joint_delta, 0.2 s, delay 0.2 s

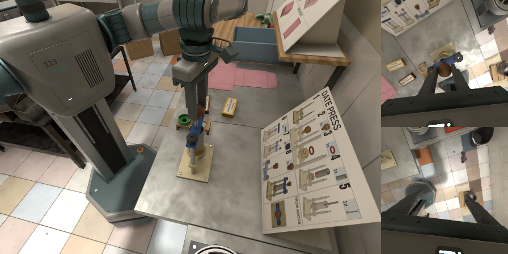R joints -13 132 30 105 -47 90 -149, 467 -392 1243, 0 0 -100, 0 -100 0, 128. L joints 104 31 -81 107 -75 101 -97, 542 111 1101, 1 0 -100, 7 -100 1, 40. Torso joints 676. Base. Camera 774 -206 1473, -42 51 -75, 80 61 -3

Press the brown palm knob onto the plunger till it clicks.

R501500500501500500500500 L496504500510503499506490 B500500500
